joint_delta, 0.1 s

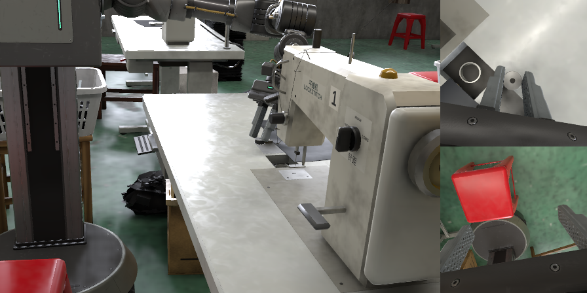R joints 125 28 -121 94 -75 29 152, 554 -259 189, 0 0 -100, 0 -100 0, 110. L joints 27 81 -19 98 -76 12 45, 450 521 46, 30 -40 -87, -84 -54 -5, 24. Torso joints 592. Camera 1556 139 446, -91 24 -35, 23 97 5

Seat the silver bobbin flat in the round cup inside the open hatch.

R501501500501500500500500 L680443373358416489347496
